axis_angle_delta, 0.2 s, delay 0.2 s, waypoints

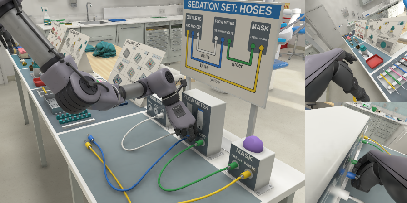R 396 -643 935, 34 -4 -94, -57 -80 -18, 18, tips 13 30 123, 22 64 126, 5 63 125, -12 43 56, -28 40 51. L 516 321 1141, 20 -10 -97, -66 -75 -6, 96, tips 15 12 123, 26 -105 124, 5 -106 125, -16 -106 122, -40 -102 103. Base. Camera -437 -866 1430, 84 37 -39, 40 -92 0

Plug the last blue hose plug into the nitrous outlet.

right position: -2.8 5.3 2.6; rotation: -0.13 0.09 0.99 16.6; gripper: 2.9; thumb: 0.1 -0.5 0.1; index: 0.0 0.5 0.0; middle: 0.0 0.6 0.0; ring: 0.0 -0.2 0.9; little: 0.0 -0.2 0.8
left position: -0.1 0.0 0.0
base: 0.0 0.0 0.0
